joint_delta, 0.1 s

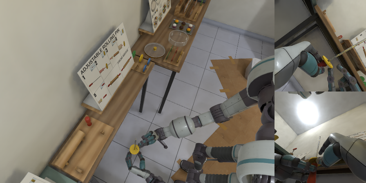R joints 26 11 -40 66 -3 75 25, 509 111 692, 51 85 11, 3 -15 99, 5, tips 21 41 154, 24 76 155, 9 56 81. L joints 7 30 -28 91 39 30 74, 528 159 646, 57 -82 2, -82 -57 1, 18, tips 22 -38 153, 29 -74 155, 6 -77 155. Torso joints 469. Base. Camera 447 449 1804, 19 -52 -83, -91 -42 6

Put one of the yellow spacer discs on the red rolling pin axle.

R481524506530504501504501t500499500i500501500m500498509 L500500500501500500500485t503474491i500517494m500508497 B500500500
